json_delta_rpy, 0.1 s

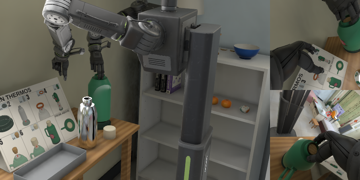R 420 -101 271, 0 0 -100, -62 78 0, 45, tips 13 9 105, 20 67 105, 5 67 105, -9 35 47, -18 35 43. L 495 97 313, 0 0 -100, -71 71 0, 58, tips 13 -4 105, 20 -74 106, 5 -74 105, -8 -34 56, -17 -33 50. Base. Camera -392 1389 828, 36 -87 -35, -92 -40 4

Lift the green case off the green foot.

{"right": {"position": {"x": -0.1, "y": 0.3, "z": 14.1}, "rotation": {"roll": 0.0, "pitch": 0.1, "yaw": -0.5}, "grip": 0.37}}
